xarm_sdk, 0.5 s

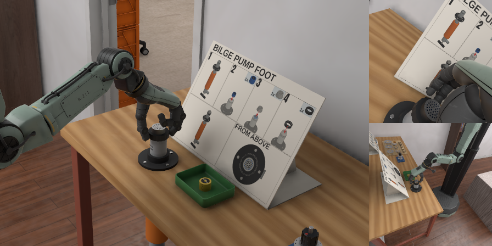R 557 -227 92, 1 -1 -100, 76 -65 2, 58, tips 19 19 149, 30 102 150, 8 90 150, -13 48 79. Base. Camera -750 -735 918, 82 28 -50, 33 -94 3
arm.set_servo_cartesian([557.0, -226.5, 92.1, 178.8, 0.1, 49.6])
arm.set_gripper_position(431)
arm.move_thumb(19.1, 18.8, 148.9)
arm.move_index(30.4, 102.2, 149.7)
arm.move_middle(8.4, 90.4, 150.5)
arm.move_ring(-13.3, 48.3, 79.3)
base.move(0.0, 0.0, 0.0)

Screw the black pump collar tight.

arm.set_servo_cartesian([557.8, -226.3, 91.9, 179.0, 0.1, 49.1])
arm.set_gripper_position(250)
arm.move_thumb(21.3, 49.0, 142.5)
arm.move_index(30.1, 84.4, 148.8)
arm.move_middle(7.8, 73.7, 145.9)
arm.move_ring(-13.2, 48.3, 73.3)
